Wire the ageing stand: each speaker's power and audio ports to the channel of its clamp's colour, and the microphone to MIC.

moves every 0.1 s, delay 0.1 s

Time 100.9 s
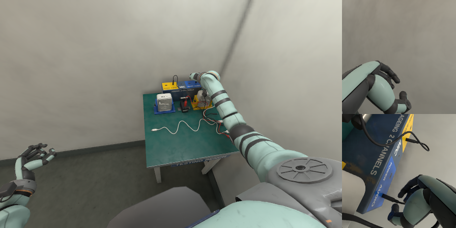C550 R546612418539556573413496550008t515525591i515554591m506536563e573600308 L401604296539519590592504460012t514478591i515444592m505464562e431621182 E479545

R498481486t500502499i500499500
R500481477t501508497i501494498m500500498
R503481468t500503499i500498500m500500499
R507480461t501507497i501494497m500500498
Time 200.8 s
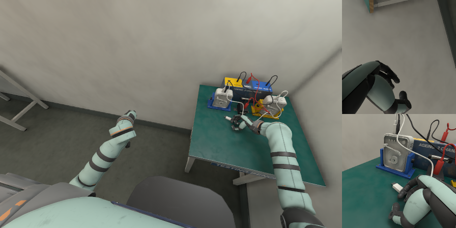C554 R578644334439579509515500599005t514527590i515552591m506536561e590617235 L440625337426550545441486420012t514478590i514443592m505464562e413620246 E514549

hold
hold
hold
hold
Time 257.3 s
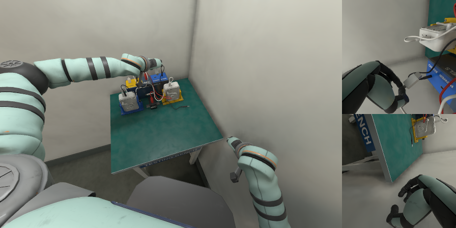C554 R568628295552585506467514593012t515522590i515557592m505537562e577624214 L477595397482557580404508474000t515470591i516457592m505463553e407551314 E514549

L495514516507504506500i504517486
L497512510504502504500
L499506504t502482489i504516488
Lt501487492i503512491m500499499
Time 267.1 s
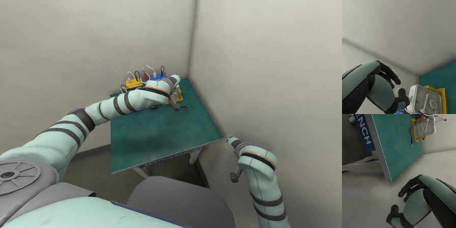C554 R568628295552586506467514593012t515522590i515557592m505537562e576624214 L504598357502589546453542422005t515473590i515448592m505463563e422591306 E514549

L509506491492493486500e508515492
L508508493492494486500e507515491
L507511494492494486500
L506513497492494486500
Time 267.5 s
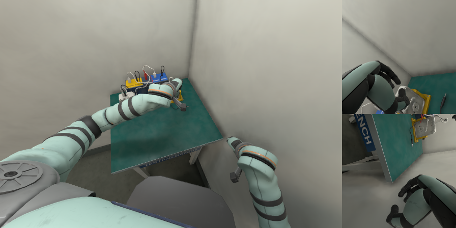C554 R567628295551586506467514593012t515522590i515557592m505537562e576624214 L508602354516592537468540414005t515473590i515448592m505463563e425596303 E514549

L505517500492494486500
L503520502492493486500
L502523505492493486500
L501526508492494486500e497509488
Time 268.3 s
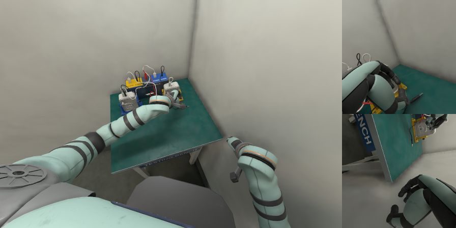C554 R568628295551586506467514593012t515522590i515557592m505537562e576624214 L511623358549585520502522402005t515473590i515448592m505463563e425607292 E514549

L497527512494495489500e502505494
L497520509496496492500
L498514506497497495500
L499506503499499497500
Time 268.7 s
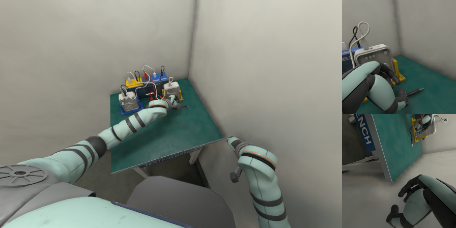C554 R568628295551586506467514593012t515522590i515557592m505537562e576624214 L510636364562576516513511401005t515473590i515448592m505463563e427610289 E514549

hold
hold
L501499499
L506506501500501499500
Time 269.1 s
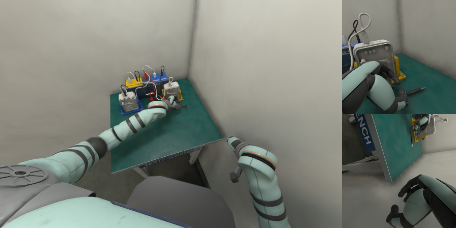C554 R568628295551586506467514593012t515522590i515557592m505537562e576624214 L510637365564575516513510401005t515473590i515448592m505463563e426610289 E514549

L512513502
L510514502500501499500
L507511501
L503509500
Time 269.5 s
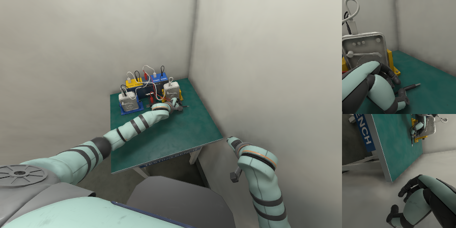C554 R567628295551586506467514593012t515522590i515557592m505537562e576624214 L515644366565574515512510401005t515473590i515448592m505463563e431611289 E514549

L501507500
hold
L500502499t499501501
Lt498502502
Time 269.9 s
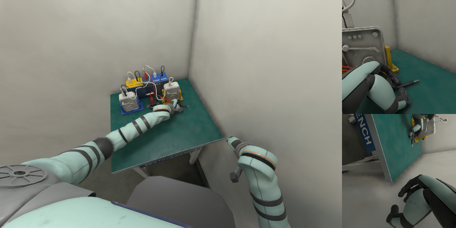C554 R568628296552586506467513593012t515522590i515557592m505537562e577624215 L515645366565574515512510401004t516472589i515448592m505463563e432611289 E514549

L500501500t498499502i500503500
Lt498497502i500505500
Lt498497501i500505500
Lt498497501i501505500
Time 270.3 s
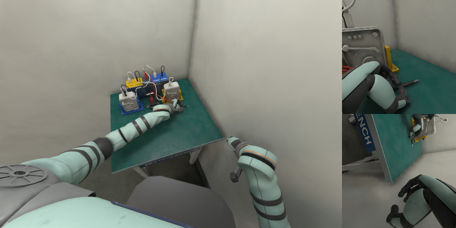C554 R568628296552586506467514593012t515522590i515557592m505537562e577624215 L515645366565574515512510401001t517470590i515451592m505463563e432611290 E514549

Li501505500
Lt498498500i501505499
Lt498500499i500502498
Lt499495497i501506496m500500498
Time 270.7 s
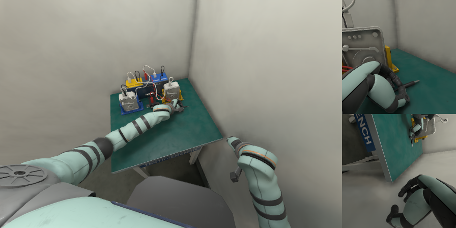C554 R568628296552586506467514593012t515522590i515557592m505537562e577624215 L515645367565574515512510401000t517470590i516454592m505463563e432611290 E514549

Lt499490495i502510493m500500497
Lt499489495i502511493
Li502512493m500500497
hold
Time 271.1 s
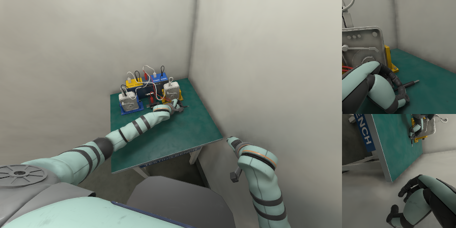C554 R568628296551586506467514593012t515522590i515557592m505537562e576624215 L515645366565574515512510401000t517469590i516454592m506463559e432611289 E514549

Lm500500497
Li502512492
hold
Lt500487492i503514490m500500497
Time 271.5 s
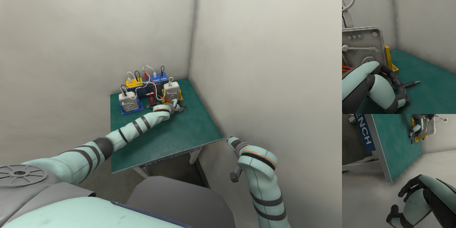C554 R568628296551586506467514593012t515522590i515557592m505537562e576624215 L515645366565574515512510401000t517469590i516454592m506463557e432611289 E514549

L499497499t501484491i504516488
L499492498t501483490
L499482496501501501500t501484491m500499498
L499474495500501502500t500489494i503512492
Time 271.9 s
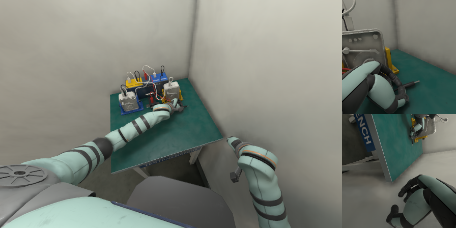C554 R567628295551586506467514593012t515522590i515557592m505537562e576624214 L515642365565575515511510401000t516469590i515454592m506463554e431611289 E514549

L499470494500500502500t499493496i502509494e494493507
L500470494500500502500
L500475495500500502500t500492496
L499480496500500502500
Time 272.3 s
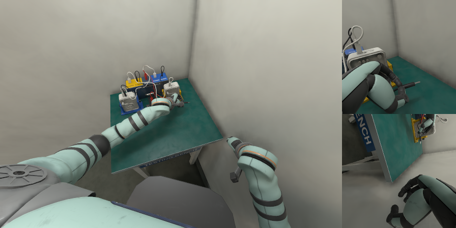C554 R568628295552586506467514593012t515522590i515557592m505537562e576624214 L515631364563577515511510401000t516469590i516454592m506462553e429609291 E514549

L499488498
L500495499
hold
hold
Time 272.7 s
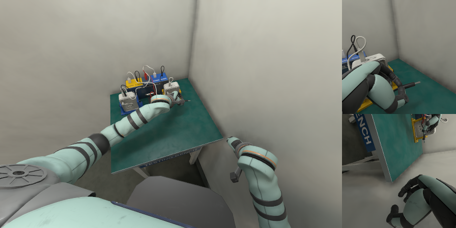C554 R568628295552586506467514593012t515522590i515557592m505537562e576624214 L515627363561577515511510401000t516469590i516454592m506462553e429608292 E514549

hold
hold
L499499499
hold
hold
L500499499
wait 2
L500493500500501504500
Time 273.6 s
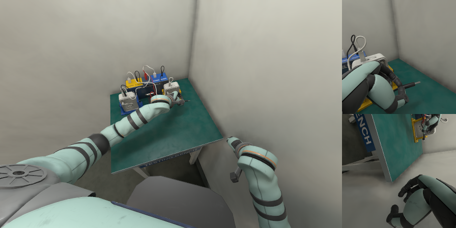C554 R568628295551586506467514593012t515522590i515557592m505537562e576624214 L514628363561577515511510401000t516469590i516454592m506462553e429608292 E514549

L499487501500501508500
L499481502501502511500
L499476503501503514500
L500474503500503516500
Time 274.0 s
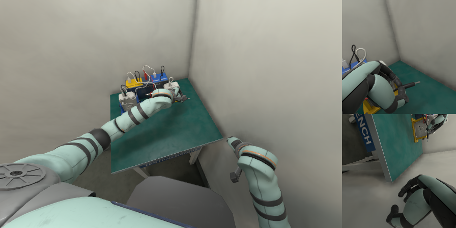C554 R568628295552586506467514593012t515522590i515557592m505537562e576624214 L514622364551585514507512401000t516469590i516454592m506462553e430605296 E514549

L500473503500502517500e513480522
L500473503501502518500t501492496
L499474504501503518500t501491496i502510494
L499476504500503517500t501492496i502508495
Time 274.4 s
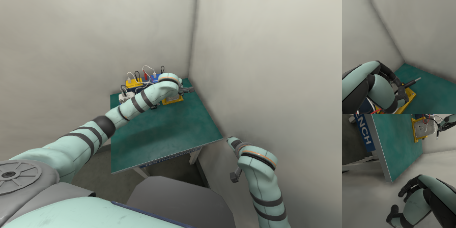C554 R567628295552586506467514593012t515522590i515557592m505537562e576624214 L513610366524596513498514401000t516469590i516455592m506462553e437595307 E514549

L499478505501502517500
L498482506501503517500
L498485506501503517500
L498489507501502518500
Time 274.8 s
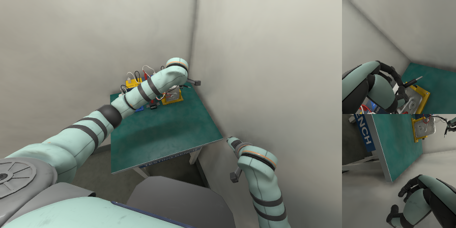C554 R567628295552586506467514593012t515522590i515557592m505537562e576624214 L511603369502599513491514401000t516469590i518455592m506462553e443590311 E514549

L498492508501502518500
L497495510501503517500
L497498510500503517500
L497499510500503517500e512484507
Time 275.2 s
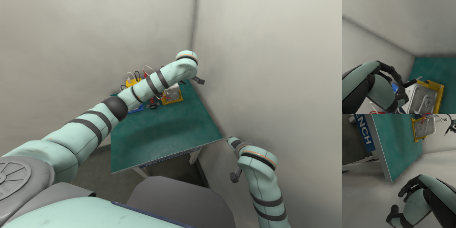C554 R567628295551586506467514593012t515522590i515557592m505537562e576624214 L509601373476596515484511402000t516469590i518455592m506462553e449583315 E514549

L497500510501503517500
L496500510501502517500
L496500510501502516500
L497500510501503516500t502492496i499508495
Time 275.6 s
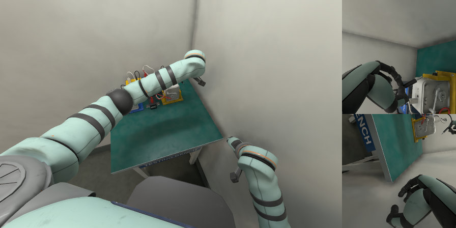C554 R567628295551586506467514593012t515522590i515557592m505537562e576624214 L507601378452586516478506403000t516469590i518455592m506462553e455577317 E514549

L497500510501503517500
L496501510501503516500
L496501509501503515500
L496499507501502513500
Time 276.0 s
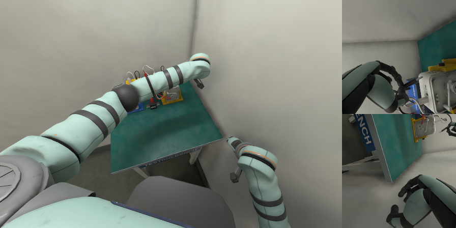C554 R567628295551586506467514593012t515522590i515557592m505537562e576624214 L505601383433571520473501404000t516469590i519456592m506462553e462572318 E514549

L497499506501502510500
L498499504500502508500
L498499502500501506500
L498499501
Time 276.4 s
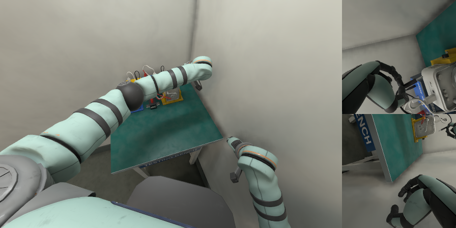C554 R567628295551586506467514593012t515522590i515557592m505537562e576624214 L504601386422559522471497404000t516469590i519456592m506462553e467570317 E514549

hold
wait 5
L499498498
hold
hold
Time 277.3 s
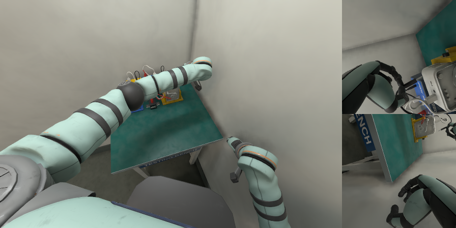C554 R567628295551586506467514593012t515522590i515557592m505537562e576624214 L504601386422559522470497405000t516469590i519456592m506462553e467570317 E514549

L498499498502500503500
L497500497504499506500
L496500496506499509500
L495501495508499512500
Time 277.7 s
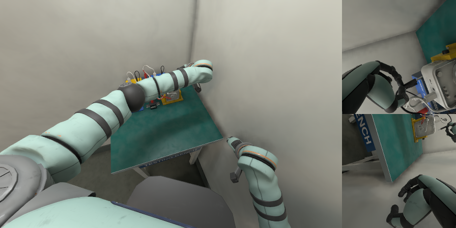C554 R567628295551586506467514593012t515522590i515557592m505537562e576624214 L503602386417551524471500404000t516469590i519456592m506462553e468571316 E514549

L494501495508498513500
L494502495508498513500
L495501495508499511500
L496500496506499509500
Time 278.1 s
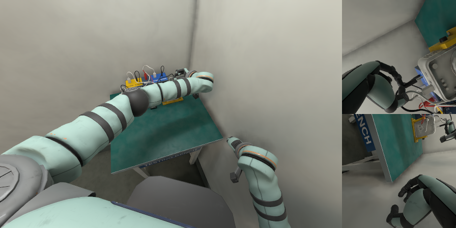C554 R567628295551586506467514593012t515522590i515557592m505537562e576624214 L500602384410533527473505404000t516469590i519456592m506462553e470574315 E514549

L497500497504499507500t500492496i499509495e506499498
L497499498503499505500
Lt500491495i500510494
hold
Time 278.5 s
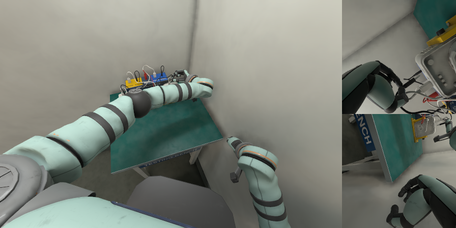C554 R567628295551586506467514593012t515522590i515557592m505537562e576624214 L499602384406522527474508404000t515469591i516455593m506462553e472574314 E514549

L499499498
hold
hold
L499499498498500500500
L499499498496499500500
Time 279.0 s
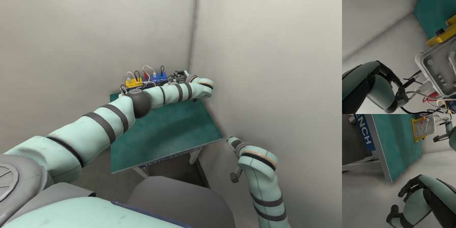C554 R567628295551586506467514593012t515522590i515557592m505537562e576624214 L499602383406523527474508404000t515469591i516455593m506462553e472575313 E514549

L499499497493499500500
L499500496491498501500
L498500496492498501500
L499500496493499501500
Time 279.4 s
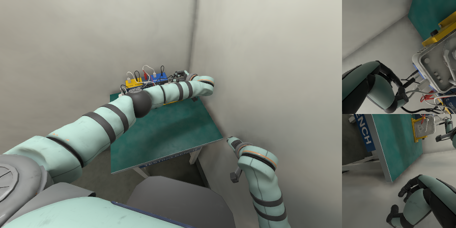C554 R567628295551586506467514593012t515522590i515557592m505537562e576624214 L499603382406524522476497403000t515469591i516455593m506462553e473574313 E514549

L499499497494499500500
L499499498496499500500
hold
hold
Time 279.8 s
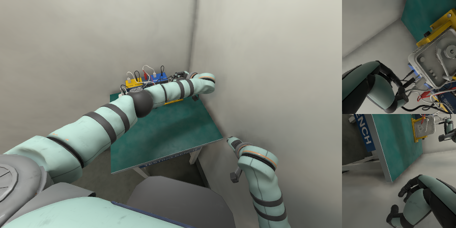C554 R567628295551586506467514593012t515522590i515557592m505537562e576624214 L499604382405525519477489403000t515469591i516455593m506462553e474573313 E514549

hold
hold
L498498499
L498497499
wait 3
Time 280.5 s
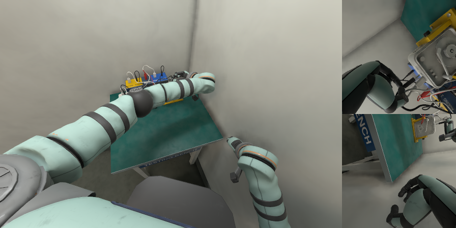C554 R567628295551586506467514593012t515522590i515557592m505537562e576624214 L499603382405526519478490403000t515469591i516455593m506462553e474573313 E514549

L498500499
hold
L498500498
L498501498
L498502499
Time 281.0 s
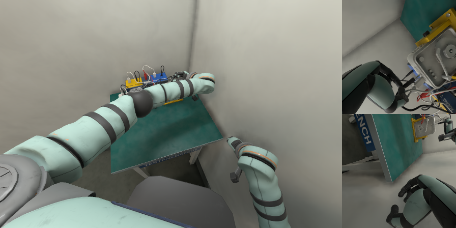C554 R567628295551586506467514593012t515522590i515557592m505537562e576624214 L499604382405526519478490403000t515469591i516455593m506462553e473574313 E514549

L498502499
L497501498
L496501498
L497501499t501490495
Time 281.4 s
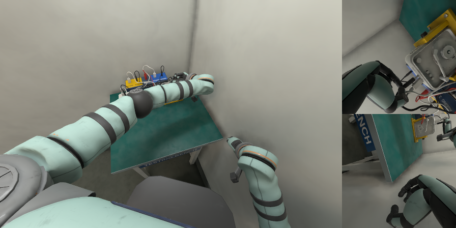C554 R567628295551586506467514593012t515522590i515557592m505537562e576624214 L498605382405525519478490403000t515469591i516455593m506462553e473574313 E514549

Lt501488493i503512491
Lt501486492i503514490
Lt502485491i504515489
L499501499t503481487i505518485
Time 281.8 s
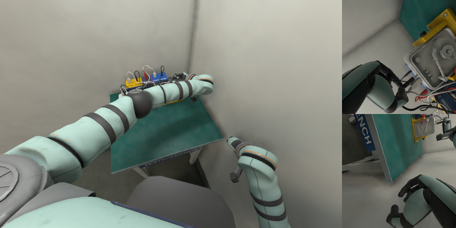C554 R567628295551586506467514593012t515522590i515557592m505537562e576624214 L498605382405525519478490403000t515469591i516455593m506462553e473574313 E514549

L499504499t503479486i505520483
L498508499
L498509499
L498510498t503479485
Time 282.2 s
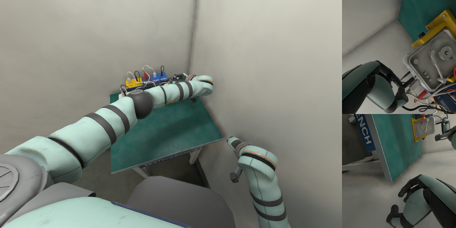C554 R567628295551586506467513593012t515522590i515557592m505537562e576624214 L498607382405525519478490403000t515469591i516455593m506462553e473575313 E514549

L498511499
L497510499
L497511499
hold
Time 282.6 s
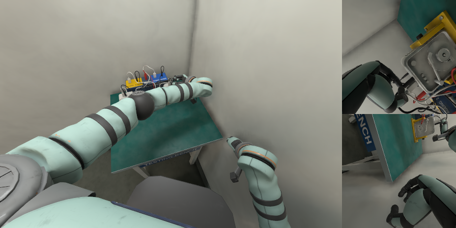C554 R567628296551586506467513593012t515522590i515557592m505537562e576624216 L498608383405525520478491403000t515468591i515455593m506462553e474575313 E514549

hold
L497506500
L497502500
L497498500
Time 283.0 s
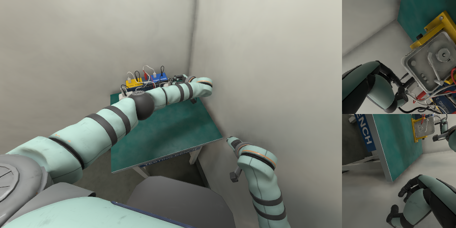C554 R567628296551586506467513593012t515522590i515557592m505537562e576624215 L498608382405525520478490403000t515468591i515455593m506462553e474575314 E514549

L497496499
L497495499
hold
hold
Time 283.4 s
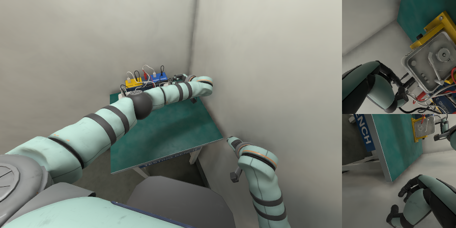C554 R567628295551586506467514593012t515522590i515557592m505537562e576624214 L498608381405526519477489403000t515468591i516455593m506462553e473575312 E514549

hold
L498498498
hold
hold
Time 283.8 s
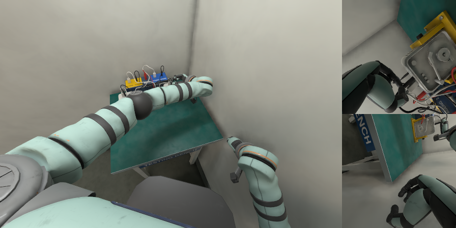C554 R567628295551586506467513593012t515522590i515557592m505537562e576624214 L498608381405525519478490403000t516468591i516455593m506462553e473576312 E514549

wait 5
Lt502480486
Lt501489494i502511493
Lt500501500i500501500
Li500499500
Lt500502500i500498500
Lt500503500i500497500
Lt500504500i499496500
Lt499507500i498492499m500501504
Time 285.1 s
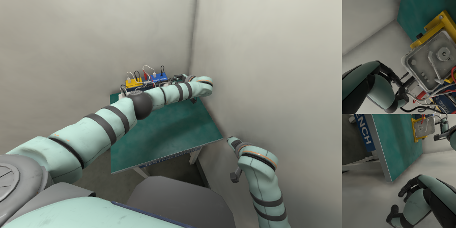C554 R567628295551586506467514593012t515522590i515557592m505537562e576624214 L498608381405525519478490403000t516470591i516453593m506462553e473576313 E514549

Lt499504500i499494499m500502506
Lm500502506
Lm500500505
L501497498500502499500m500499504
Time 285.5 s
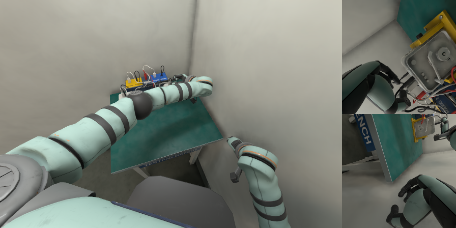C554 R567628295551586506467514593012t515522590i515557592m505537562e576624214 L498608381405525519478490403007t515475591i515446592m506464558e473576313 E514549

L503494498500504498500
L506492496499508497500t500503500i500497500
L511490493498512495500
L512490489498514494500
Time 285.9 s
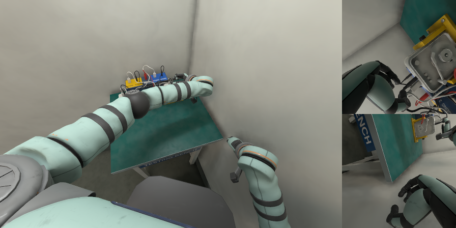C554 R567628295551586506467514593012t515522590i515557592m505537562e576624214 L500606381408528526470490405009t515476591i515445592m506463562e469576314 E514549

L510490484497515494500
L508490480496514493500
L508490479496514493500
L506492478496515494500t499504499i499496499e477498504
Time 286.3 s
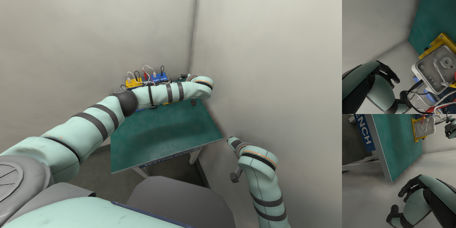C554 R567628295551586506467514593012t515522590i515557592m505537562e576624214 L505602375419539544449489415012t515478591i515443592m506463562e458577317 E514549

L505493477496515494500e476497504
L503494475495514494500t499503500
L500495473495515495500i500499500
L498497470495515496500
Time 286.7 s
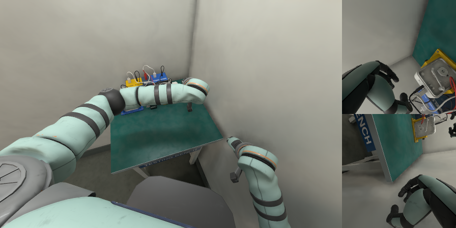C554 R567628295551586506467514593012t515522590i515557592m505537562e576624214 L509600366435549558430490430018t514482590i514440591m506463562e447577318 E514549

L496498469494515496500
L496498469494515496500
L496499469495515497500e476496499
L496499472495514497500e478494499
